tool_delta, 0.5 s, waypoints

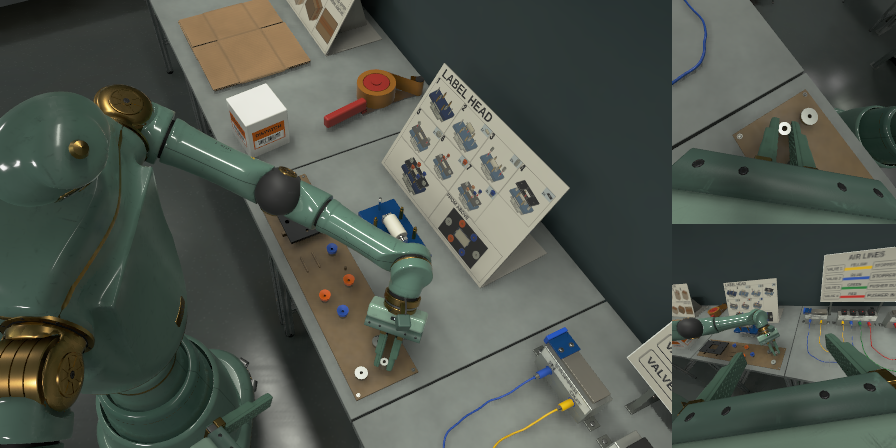R -51 739 209, 66 41 63, 71 -5 -71, 110. L 95 1112 462, -21 79 -57, -94 0 35, 15. Base. Camera 2000, 0 81 58, 100 0 0

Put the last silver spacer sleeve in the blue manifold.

R501499501500500500500 L436564357535501455485 B500500500
